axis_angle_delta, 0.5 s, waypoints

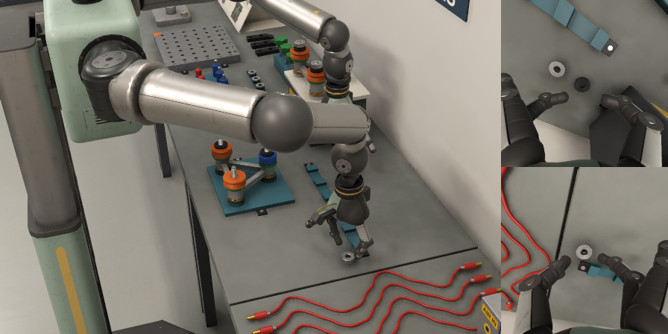R 503 -322 46, 1 0 -100, -39 92 0, 41, tips 0 -31 145, 23 103 129, 0 29 146, -23 102 129. L 620 61 62, 0 -1 -100, -47 88 0, 45, tips 0 32 129, 23 -102 130, 0 -30 130, -23 -102 129. Base. Camera 45 -1434 1067, 18 81 -56, 96 -26 -6

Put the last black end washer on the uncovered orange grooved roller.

right position: 0.0 0.0 0.0; rotation: -0.26 -0.39 -0.88 0.1; gripper: 4.2; thumb: 0.0 -0.1 0.0; index: 0.0 0.0 0.0; middle: 0.0 0.0 0.0; ring: 0.0 0.1 0.0
left position: 1.4 0.2 -4.1; rotation: 0.02 -0.02 1.00 10.3; gripper: 4.5; thumb: 0.0 0.1 0.0; index: 0.0 -0.1 -0.1; middle: 0.0 0.0 0.0; ring: 0.0 0.0 0.0
base: 0.0 0.0 0.0
